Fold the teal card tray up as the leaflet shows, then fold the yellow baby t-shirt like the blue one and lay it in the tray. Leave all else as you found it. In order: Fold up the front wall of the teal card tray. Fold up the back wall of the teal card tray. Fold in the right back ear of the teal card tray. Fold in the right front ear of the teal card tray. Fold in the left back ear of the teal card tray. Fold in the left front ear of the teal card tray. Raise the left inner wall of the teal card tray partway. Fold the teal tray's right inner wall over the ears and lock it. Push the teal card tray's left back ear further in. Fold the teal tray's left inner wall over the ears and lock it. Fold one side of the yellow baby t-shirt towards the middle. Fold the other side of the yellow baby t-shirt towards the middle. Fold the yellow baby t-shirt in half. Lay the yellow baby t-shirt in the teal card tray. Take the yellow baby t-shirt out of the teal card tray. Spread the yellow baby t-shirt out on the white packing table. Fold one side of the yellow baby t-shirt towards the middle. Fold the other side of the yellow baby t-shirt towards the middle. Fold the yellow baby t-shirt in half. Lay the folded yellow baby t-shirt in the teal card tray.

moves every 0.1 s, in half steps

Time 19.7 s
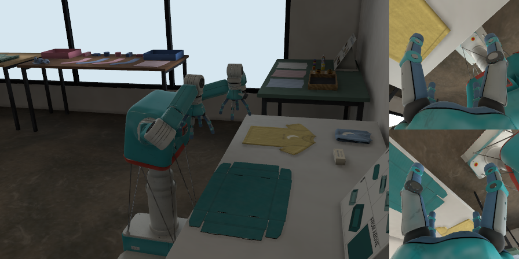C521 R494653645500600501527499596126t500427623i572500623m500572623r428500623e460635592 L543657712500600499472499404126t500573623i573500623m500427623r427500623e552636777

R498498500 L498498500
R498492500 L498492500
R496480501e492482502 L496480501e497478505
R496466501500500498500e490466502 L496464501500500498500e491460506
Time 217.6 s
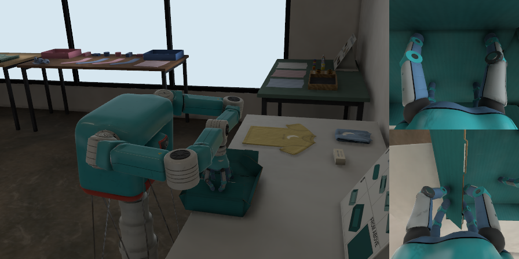C521 R512674559498600493591504541026t500480624i519500623m500519623r480500623e484625496 L514694605500600499455501589126t500573623i573500623m500427623r427500623e537639674

R503510505491500504500 Lt500495501
R502506501494502501500t500500499
Lt500496501m500506503r507500503
R502504500502500500500
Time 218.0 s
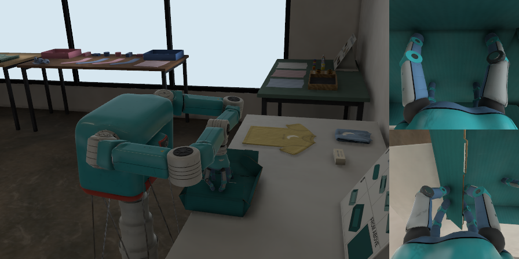C521 R512675559497599489591507540026t500480623i519500623m500519623r480500623e486624499 L514694605500600499455501589126t500573623i573500623m500427623r427500623e537639674

Rt500501500r501500500
Ri499500500m500498499 Lt500495502
Rt500501499i497500499m500496498r503500499
R500504500508500498500t500495500i504500500m500503500r496500500
R500502498516500496500t500483501i518500501m500518501r483500501 Lm500506502
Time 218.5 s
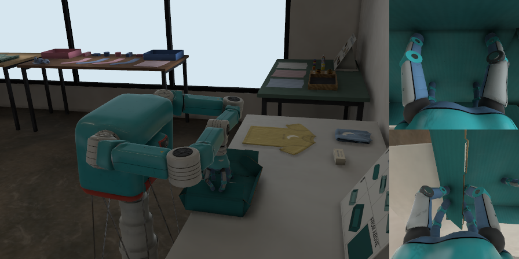C521 R512675559498600491591506540026t500480622i518500622m500519623r480500622e485625498 L514694605501600499455501589126t500573623i573500623m500428624r427500623e537639674

R499496494523500492500t500475501i527500501m500527501r475500501
R500492490531500490500t500479500i523500500m500523500r475500500
R497486488534500489500r480500498 Lm500505501
R495482489532500490500t500494499r492500499
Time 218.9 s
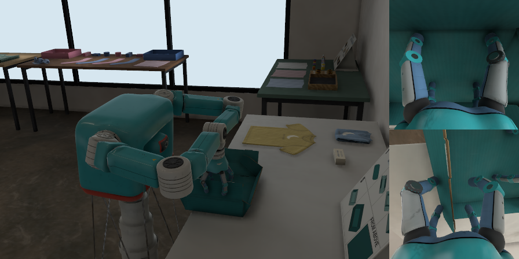C521 R512673558504599511591492540076t500455623i543500623m500544624r454500623e478628487 L514694605501600499455501589126t500573623i573500623m500427623r427500623e537639674

R495476489531500490500t500497500i503500500r499500500 Lt500494503
R493474487529500493500
R485480483529498491500 Lt500494503
R480488478530496488500t500501500
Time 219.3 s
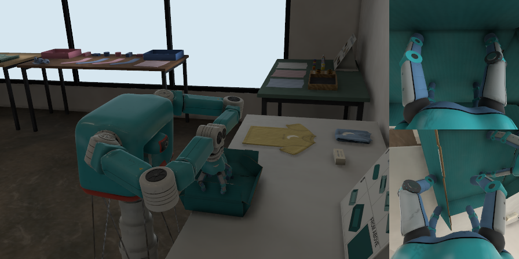C521 R510668556511594532590477537081t500451623i546500623m500546623r453500623e467631477 L514694605500600500455500589126t500573624i573500623m500427623r427500623e537639673

R480496470528496489500 Lt500494502
R482500463525496492500t500502500 Lm500505503
R486500460519498493500
R487500458514498497500t500502500
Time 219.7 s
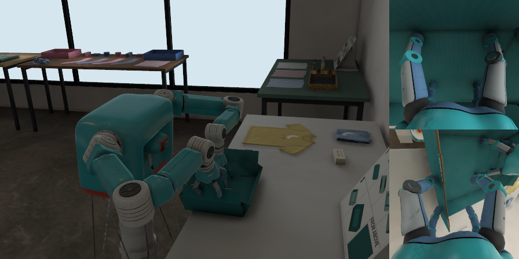C521 R506668548517585549587463534080t500452623i546500623m500546623r453500623e451635468 L514694605500600499455501589126t500573624i573500623m500427623r427500623e537639673

R487500458510498498500
R487502458508500498500 Lt500495502
R487502458508500498500
R487502458510500498500 Lt500495501
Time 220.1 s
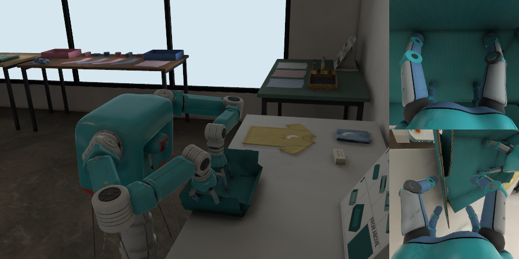C521 R504668541518582554586460532079t500454623i546500623m500546623r453500623e439635463 L514694605500600499455501589126t500573623i573500623m500427624r427500623e537639674

R487504458510500498500
R488506460508500498500 Lm500505501
R491510463506500499500e462546497
R491514465506500499500e474610513 Lt500495502
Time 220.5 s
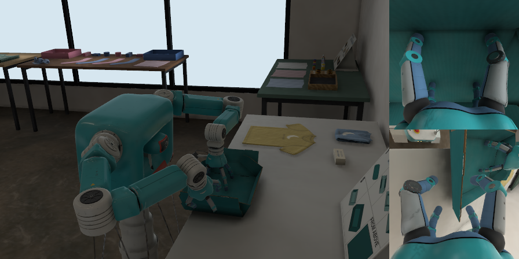C521 R501669531520578560585456530079t500454623i546500623m500546623r453500623e429638461 L514694605501600499455501589126t500573623i573500623m500427623r427500623e537639674

R493526471e484634525
R497532480e495626536 Lr507500502
R500530494e502590534
R503522503e503550522
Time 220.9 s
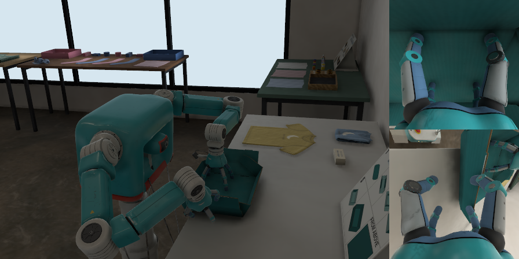C521 R499676526520576562585455529079t500454623i546500623m500546623r453500623e427663468 L514694605500600499455501589126t500573623i573500623m500427623r427500623e537639674

R503512505e502520510
R503504503
Lr507500503
Lm500505503
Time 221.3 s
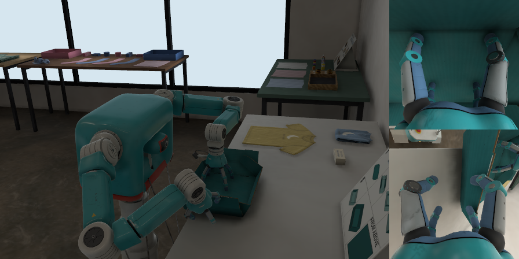C521 R499677527520577561585455529079t500454623i546500623m500546623r453500623e427665469 L514694605500600499455501589126t500573623i573500623m500427623r427500623e537639674

hold
R503498503 Lt500495502
R504496509
R506494517
R508492523
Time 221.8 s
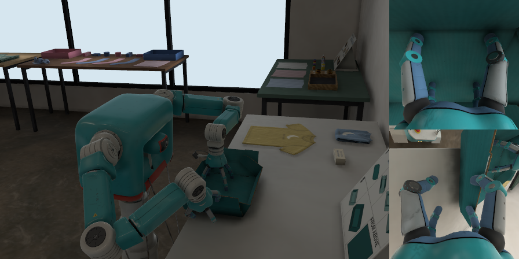C521 R500677529520577561585455529079t500454623i546500623m500546623r453500623e429665469 L514694605500600499455501589126t500573623i573500623m500427624r427500623e537639674

R508488525 Lt500494502
R510486522 Lm500505501
R510486522
R508486523500502500500
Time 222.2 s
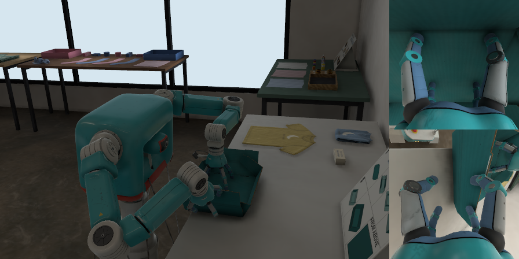C521 R501675534520577561585455529079t500454623i546500623m500546623r453500623e434665470 L514694605500600499455501589126t500573623i573500623m500427623r427500623e537639674

R508488525 Lt500494503i495500503
R510490524498500500500
R511494526496500501500
R511494526496500501500 Lt500494502
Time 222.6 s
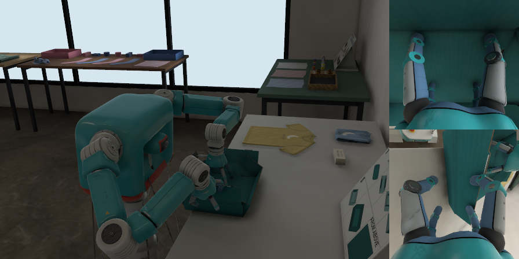C521 R503673539520578560585456529079t500454623i546500623m500546623r453500623e440665472 L514694605500600500455500589126t500572624i573500624m500427623r427500623e537639673

R509496527496500501500i501500500 Li494500502
R509496527496500501500 Li494500501
R510498524494500501500i502500500 Lt500495501
R511498526493500504500
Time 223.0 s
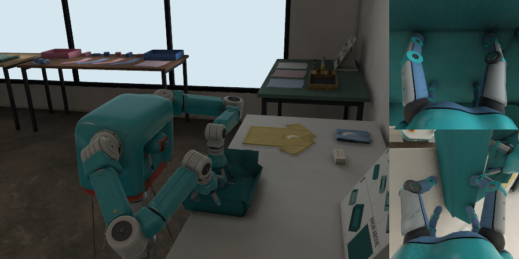C521 R505672545519580557585458531079t500454623i545500623m500546623r453500623e446664474 L514694605500600500455500589126t500572623i573500623m500427623r427500623e537639673

R511500526493500504500 Lm500506503
R511502526490500502500 Lt500495502
R509506527488500503500
R509508527487500505500i503500500
